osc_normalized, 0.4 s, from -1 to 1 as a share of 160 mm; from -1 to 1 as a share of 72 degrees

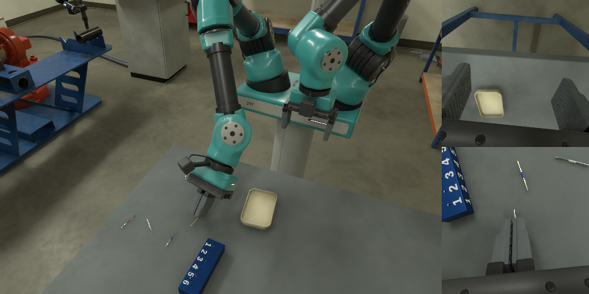R 791 -2 31, 66 -8 -75, -13 -99 0, 1. L 511 142 138, 0 0 -100, 0 100 0, 94. Camera 1166 261 574, -69 -38 -62, -48 88 0

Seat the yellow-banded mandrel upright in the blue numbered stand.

[0.154, 0.044, 0.155, 0.204, 0.052, -0.310, 1.00, 0.000, 0.000, 0.000, 0.000, 0.000, 0.000, -1.00]
